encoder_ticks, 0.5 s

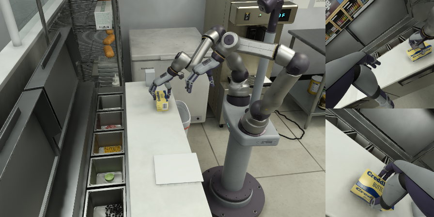R joints -40 39 97 -62 38 76, 559 70 188, 1 0 -100, 99 11 1, 62, tips 17 11 137, 26 89 138, 6 89 138, -15 88 134. L joints -31 -12 112 -45 65 51, 376 272 370, 0 0 -100, -98 -21 0, 106, tips 17 12 136, 28 -115 137, 6 -116 138, -18 -116 134. Camera 593 1391 1008, -3 -82 -56, -100 3 0
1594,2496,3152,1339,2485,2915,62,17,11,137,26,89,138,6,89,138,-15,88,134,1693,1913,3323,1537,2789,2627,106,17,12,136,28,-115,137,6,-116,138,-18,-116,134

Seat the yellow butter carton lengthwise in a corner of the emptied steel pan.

1597,2496,3084,1390,2516,2833,43,18,32,135,25,77,137,5,80,137,-15,86,133,1693,1913,3323,1537,2789,2627,106,17,12,136,28,-115,137,6,-116,138,-18,-116,134
